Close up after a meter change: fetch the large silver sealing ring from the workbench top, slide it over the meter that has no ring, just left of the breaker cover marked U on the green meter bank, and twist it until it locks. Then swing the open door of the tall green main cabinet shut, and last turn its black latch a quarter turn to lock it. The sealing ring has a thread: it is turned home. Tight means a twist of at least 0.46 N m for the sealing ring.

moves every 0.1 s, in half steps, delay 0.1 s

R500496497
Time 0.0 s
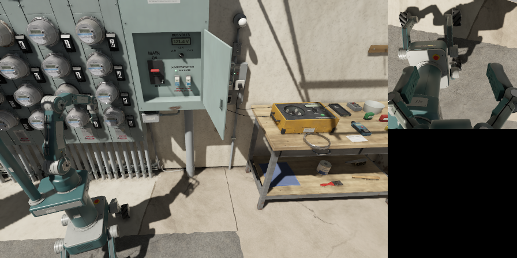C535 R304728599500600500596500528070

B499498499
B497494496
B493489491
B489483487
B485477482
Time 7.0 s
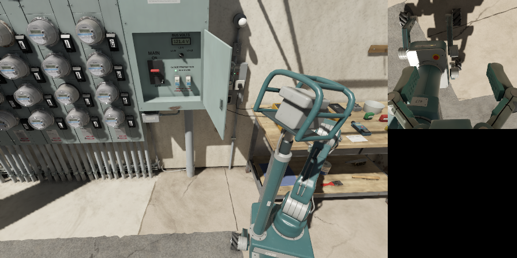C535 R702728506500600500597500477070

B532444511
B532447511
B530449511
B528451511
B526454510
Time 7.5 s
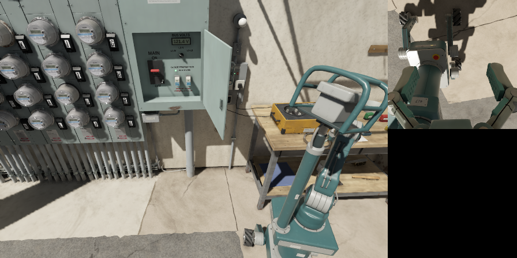C535 R730728519500600500598500481070

B525457509
B524460509
B522463508
B519466507
B517470506
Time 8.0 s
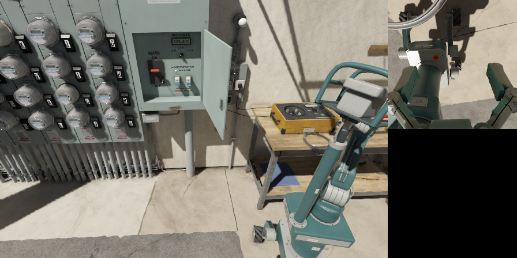C535 R749728529500600500599500484070

B515473506
B514477505
B511481504
B509484503
B507488503
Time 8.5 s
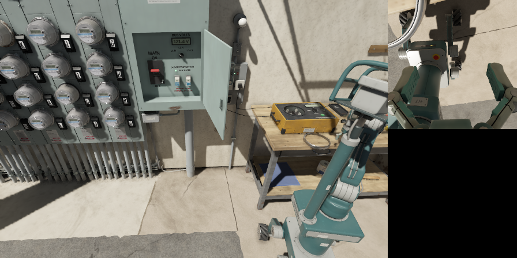C535 R760728535500600500599500486070

B505492502
B502496501
hold
hold
hold
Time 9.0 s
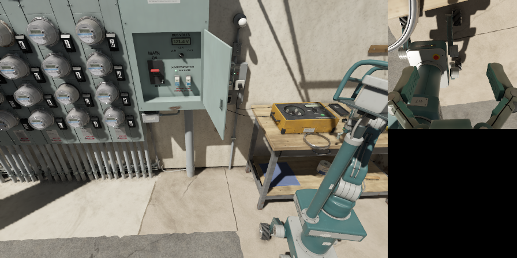C535 R762728536500600500599500486070

hold
hold
R500496508501488501500
R502496523504474504500
R504496534507462507500
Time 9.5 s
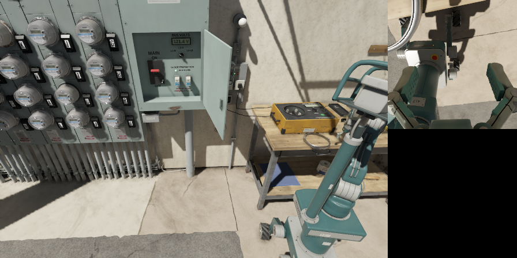C535 R762728539498600501600502495070

R505496541508452509496
R505496544509444508500
R505496544511442509496
R505496541509442510500
R505498539509442510500
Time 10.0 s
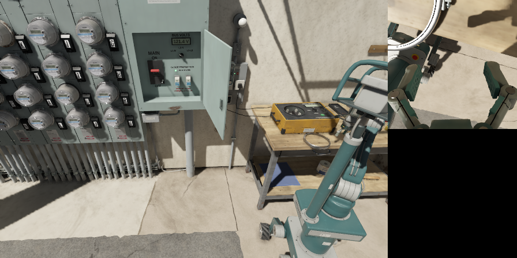C535 R763727551488599505589509544065

R504498534511442509500
R503498530511442509497
R501498528509440510500
R503498527509440510500
R502498523509442510500
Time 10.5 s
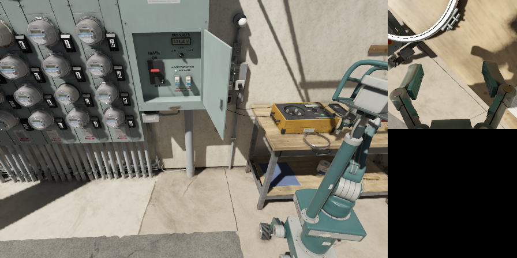C535 R764728560476597504552510585062

R500500518511442509496
R499500517511442509500
R499500514509442510500
R498500510508444509500
R498500507508450509500
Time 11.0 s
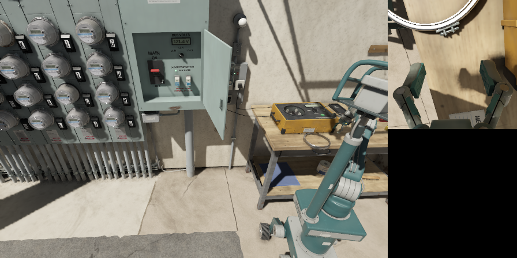C535 R764728564467594496500504600058

R498500504507462507500
R499502501504474504500
R499500499503486500500
hold
R499496499500500500500
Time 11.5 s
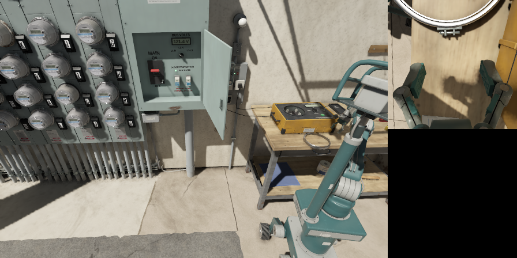C535 R764729565465593492478500598058

hold
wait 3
R499496496
R499494496
hold
hold
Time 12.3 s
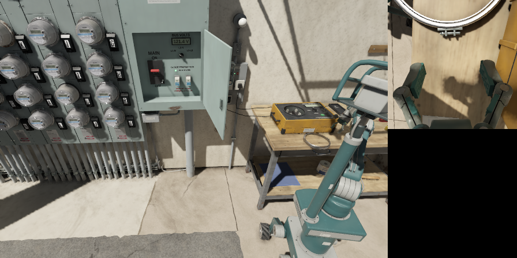C535 R764729565465593492479500598058

hold
R488514492500500500496
R478532487501500501493
R472544487501502501500
R474548489
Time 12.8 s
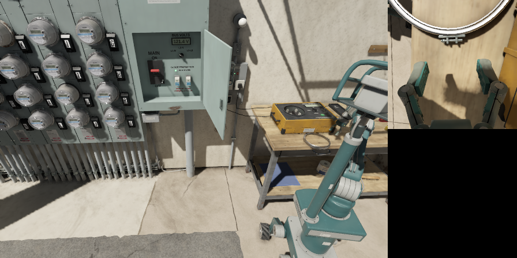C535 R760735563464593493479500598051

R476548492
R481542493
R485532495
R489522497
R495510497
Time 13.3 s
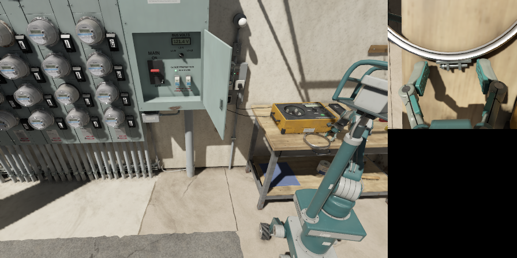C535 R756746562464593493480500598051

R497502497
hold
hold
R500496497500500500460
R500496497500500500460
R499496499500500500460
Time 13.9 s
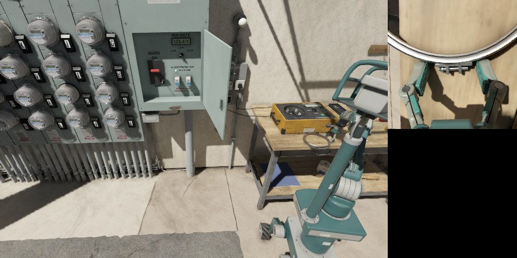C535 R755747562464593493480500598043

R499498499500500500462
hold
hold
R500484497
R500460494
R499430487
